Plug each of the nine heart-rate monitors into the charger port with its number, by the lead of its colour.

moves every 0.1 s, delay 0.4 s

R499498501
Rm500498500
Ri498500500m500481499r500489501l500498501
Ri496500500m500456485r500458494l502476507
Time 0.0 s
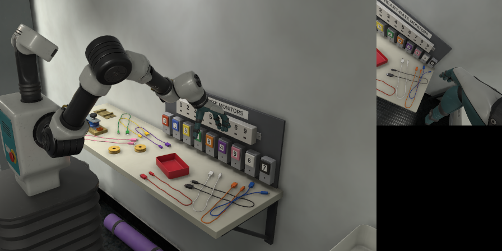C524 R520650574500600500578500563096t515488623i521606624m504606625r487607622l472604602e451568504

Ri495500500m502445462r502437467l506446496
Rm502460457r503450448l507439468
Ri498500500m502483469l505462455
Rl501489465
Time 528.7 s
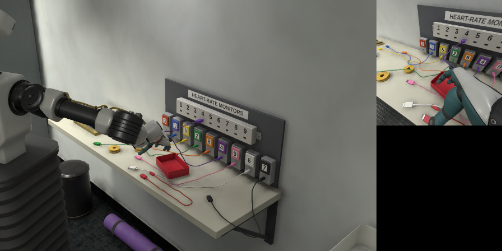C524 R463710657462586534565499576096t515464606i521580626m505650605r485599624l468596606e451635550

Rr502487498l502488501
Rr502487498l503489500
Rr502487497l504489499
Rr502487496l505489499
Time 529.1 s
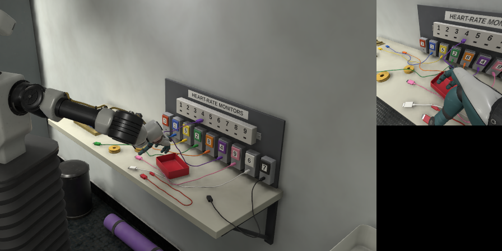C524 R463710657462586534565499576096t515464606i521580626m505650605r484580625l465580610e451635550

Rr502488495l505490498
R500498501500501500500r501488495l505490497
R506497501500504500500r501489494l504490497
R516494502500509500500r501489493l504490496
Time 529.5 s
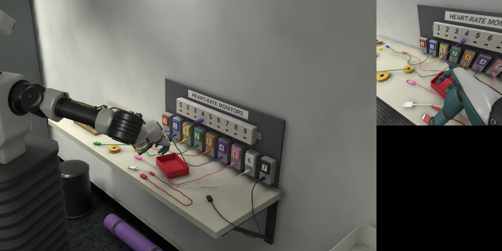C524 R463710657462586534565499576096t515464606i521580626m505650605r487563622l469565610e451635550

R529490503501515501500r502490493l503492496
R542485503502522503500r502491493
R552482501503528504500r501494494l502497497
R557480498504533505500r501497495l501498497
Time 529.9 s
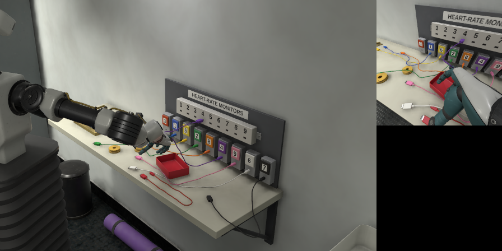C524 R465710657463586535568499574096t515464606i521580626m505650605r488548614l475552607e451636550

R560478494506537507500r500498496l501498497
R560478490508540509500r500499496l501498497
R556480487510540510500l502497497
R550483485510539511500l502498497
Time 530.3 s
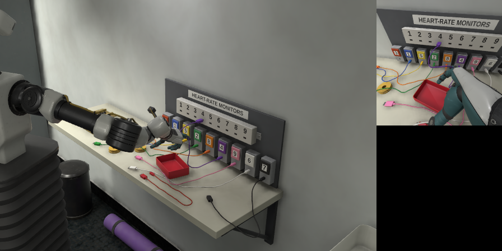C524 R483704658473583548587501549096t515464606i521580626m505650605r490537606l478544603e449641549

R544486484511537511500l502498497
R535489485510534511500l501498497
R527493487509529510500l501498497
R521496487507524508500l502499497
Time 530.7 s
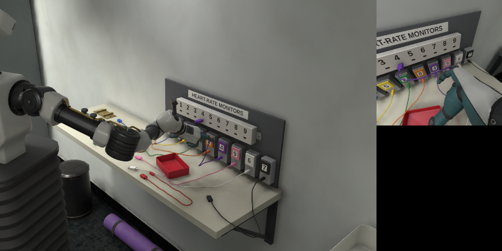C524 R508696654493574567599511498096t515464606i521580626m505650605r490536601l479541599e448649550

R516498485505519506500
R511498484502513503500m495508492
R506498485500507501500m495508492
R504498487
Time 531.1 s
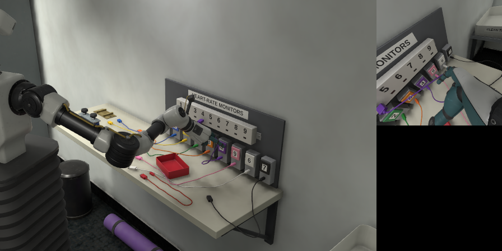C524 R521692652512565575588529461096t515464606i521578626m509643613r490536601l479539595e446659557

Rm499503497
hold
hold
hold
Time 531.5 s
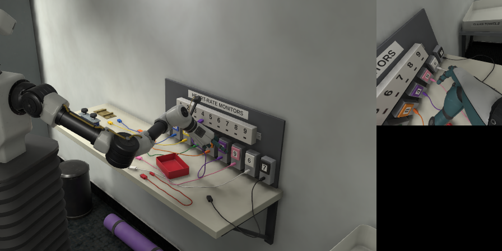C524 R526692647520563575580534450096t515464606i521579626m505649607r490536601l480538593e446661559

hold
hold
hold
Ri500501500
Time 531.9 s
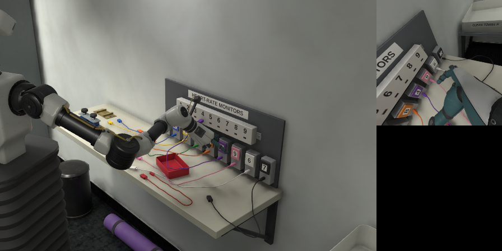C524 R525692647521563575580533450096t515464606i521580626m505651605r490536601l480538593e446661559

Rt500503504i499506501m499487510r500499499
Rt501509510i497514501m499446521r500498493l501499497
Rt501517514i495517500m500406499r500499479l502496485
Rt502518512i495517498m502414463r500503471l501498474
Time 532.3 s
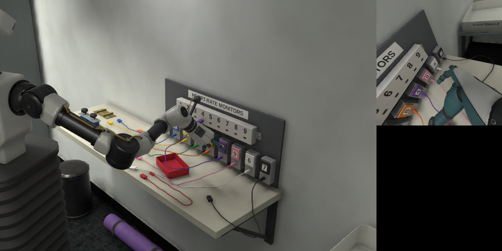C524 R525692647521563575580533450096t515464606i521580626m505651605r490536601l480538593e446662559

Rt499515507i497512497m503451451r500506476l499504475
Rr500505487l499505484
hold
Rm500499497r500500498l500501497
